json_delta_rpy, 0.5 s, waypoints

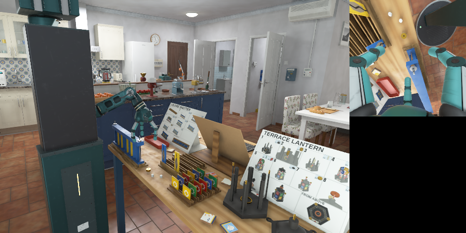R -94 -369 193, 0 0 -100, 79 61 0, 104, tips 0 -64 153, 52 30 153, -49 28 152. Base. Camera -1031 190 589, 74 -62 -25, -64 -77 2

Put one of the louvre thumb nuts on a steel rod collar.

{"arm": {"position": {"x": -31.6, "y": -2.0, "z": -25.8}, "rotation": {"roll": -0.2, "pitch": 0.0, "yaw": -7.9}, "grip": 0.44, "thumb": {"thumb_x": 0.0, "thumb_y": 15.8, "thumb_z": 0.0}, "index": {"index_x": -19.5, "index_y": -11.2, "index_z": 0.0}, "middle": {"middle_x": 19.6, "middle_y": -11.5, "middle_z": 0.1}}, "base": {"forward": -0.1, "left": 0.0, "turn_left": 0.0}}
